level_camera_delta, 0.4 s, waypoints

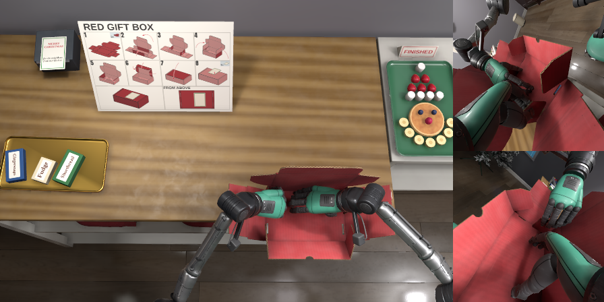R 256 1289 239, -2 100 4, -99 -2 11, 96, tips 17 -11 122, 21 106 124, 5 107 125, -12 107 122, -28 103 103. L 125 1252 255, 1 92 40, -98 -6 17, 0, tips 16 -44 122, 21 -57 126, 4 -53 125, -13 -49 122, -28 -50 109. Base. Camera 2164, 0 95 31, 100 0 0

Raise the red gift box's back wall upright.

R505520498497499496488t502502500i500501500m502481503r500501500l500501499 L497515506497499501501t501485495i499513494m501507498r501503499l500500500 B500500500
